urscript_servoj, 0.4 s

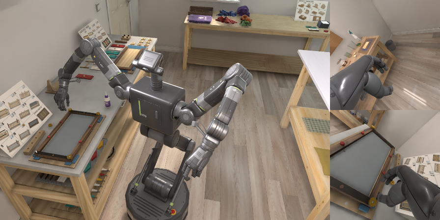R joints 8 134 -78 96 29 51 59, 173 -620 103, 0 0 -100, 94 34 0, 33, tips 15 22 124, 24 70 125, 6 71 125, -9 40 66, -21 39 60. L joints 20 146 -26 119 -20 37 147, 332 396 270, 0 -1 -100, -95 30 0, 46, tips 15 -16 124, 24 -77 125, 6 -77 125, -10 -40 66, -22 -39 60. Torso joints 296. Base. Camera 956 628 1119, -68 -40 -62, -52 85 1
servoj([0.1384, 2.3440, -1.3699, 1.6698, 0.5021, 0.8974, 1.0235]) # right
rq_move(167) # right
set_thumb([0.015, 0.022, 0.124]) # right
set_index([0.024, 0.070, 0.125]) # right
set_middle([0.006, 0.071, 0.125]) # right
set_ring([-0.009, 0.040, 0.066]) # right
set_little([-0.021, 0.039, 0.060]) # right
servoj([0.3503, 2.5520, -0.4557, 2.0782, -0.3428, 0.6397, 2.5578]) # left
rq_move(133) # left
set_thumb([0.015, -0.016, 0.124]) # left
set_index([0.024, -0.077, 0.125]) # left
set_middle([0.006, -0.077, 0.125]) # left
set_ring([-0.010, -0.040, 0.066]) # left
set_little([-0.022, -0.039, 0.060]) # left
set_torso([0.296])
set_base([0.000, 0.000, 0.0000])

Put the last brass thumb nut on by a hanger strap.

servoj([0.1552, 2.3514, -1.3919, 1.6774, 0.5025, 0.9040, 1.0098]) # right
rq_move(166) # right
set_thumb([0.015, 0.023, 0.124]) # right
set_index([0.024, 0.071, 0.125]) # right
set_ring([-0.010, 0.040, 0.065]) # right
servoj([0.3821, 2.5565, -0.4748, 2.0922, -0.3445, 0.6468, 2.5511]) # left
set_index([0.024, -0.076, 0.125]) # left
set_little([-0.021, -0.039, 0.059]) # left
set_base([0.093, -0.035, 0.0004])
